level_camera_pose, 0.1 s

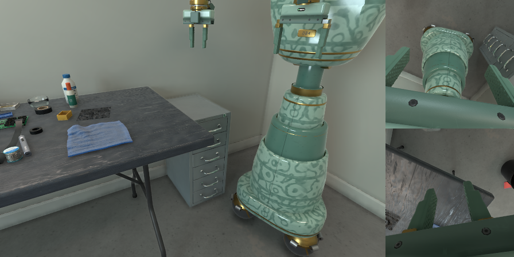R 21 80 912, -1 100 0, 93 1 -38, 40. L 304 78 663, 0 100 0, -71 0 70, 110. Camera 1089, 0 44 90, 100 0 0
R505520478499600500593501462040 L576519416500600500429500570110

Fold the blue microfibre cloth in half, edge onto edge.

R496520468497600500598503481030 L577519408500600500429500570110
